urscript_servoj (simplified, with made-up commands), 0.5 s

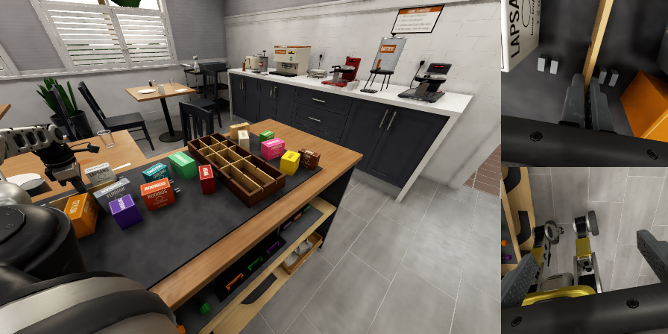R joints 118 55 -88 130 -61 98 -102, 291 -179 266, 0 0 -100, 0 -100 0, 110. L joints 75 97 -105 40 115 -72 -75, 147 773 47, 0 0 -100, -24 -97 0, 4. Torso joints 440. Base. Head 35 35. Camera 112 51 470, 66 47 -58, 58 -81 0
right: servoj([2.0631, 0.9531, -1.5315, 2.2744, -1.0635, 1.7123, -1.7768])
right: rq_move(0)
left: servoj([1.3039, 1.6970, -1.8363, 0.6992, 2.0078, -1.2644, -1.3159])
left: rq_move(246)
set_torso([0.440])
set_base([0.000, 0.000, 0.0000])
set_head([0.6181, 0.6191])

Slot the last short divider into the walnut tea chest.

left: servoj([1.3137, 1.7600, -1.5894, 0.7578, 1.7971, -1.4193, -1.2657])
left: rq_move(250)
set_base([0.000, 0.000, -0.0001])
